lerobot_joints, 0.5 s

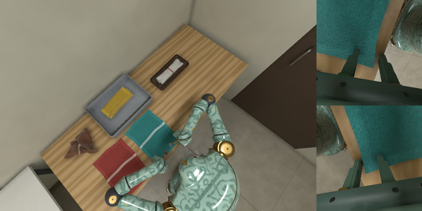R joints 119 38 -85 142 -121 111 -20, 397 -118 14, 7 3 -100, 100 -2 7, 32. L joints 127 31 -92 140 -116 104 -11, 388 95 14, 7 0 -100, -100 -4 -7, 40. Torso joints 88. Base. Camera 382 69 1180, 25 -22 -94, -71 -70 -2
{"right_j1.pos": 119.4, "right_j2.pos": 37.8, "right_j3.pos": -85.5, "right_j4.pos": 141.9, "right_j5.pos": -121.2, "right_j6.pos": 110.6, "right_j7.pos": -20.4, "right_grip.pos": 29, "left_j1.pos": 126.5, "left_j2.pos": 30.7, "left_j3.pos": -91.8, "left_j4.pos": 140.4, "left_j5.pos": -115.9, "left_j6.pos": 103.8, "left_j7.pos": -10.9, "left_grip.pos": 36, "t1.pos": 87.9, "forward.pos": 0.0, "left.pos": 0.0, "turn_left.pos": 0.0}

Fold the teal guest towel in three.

{"right_j1.pos": 119.3, "right_j2.pos": 38.0, "right_j3.pos": -86.1, "right_j4.pos": 140.8, "right_j5.pos": -121.2, "right_j6.pos": 110.4, "right_j7.pos": -21.6, "right_grip.pos": 17, "left_j1.pos": 126.3, "left_j2.pos": 30.8, "left_j3.pos": -92.4, "left_j4.pos": 139.6, "left_j5.pos": -116.5, "left_j6.pos": 103.4, "left_j7.pos": -11.7, "left_grip.pos": 16, "t1.pos": 87.5, "forward.pos": 0.0, "left.pos": -0.1, "turn_left.pos": 0.0}
